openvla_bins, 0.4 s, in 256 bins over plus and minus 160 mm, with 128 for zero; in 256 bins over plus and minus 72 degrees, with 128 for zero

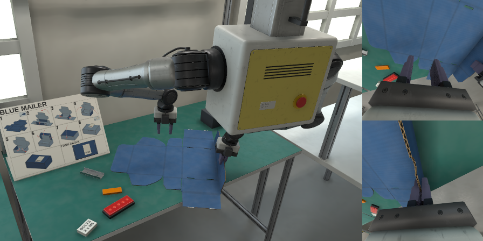R 183 179 1482, -24 84 48, 97 22 10, 3. L -72 40 1454, -6 86 50, 100 4 6, 40. Base. Camera 1733, 7 -87 -49

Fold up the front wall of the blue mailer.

112 143 99 126 159 146 1 101 143 67 129 102 114 108 128 128 128
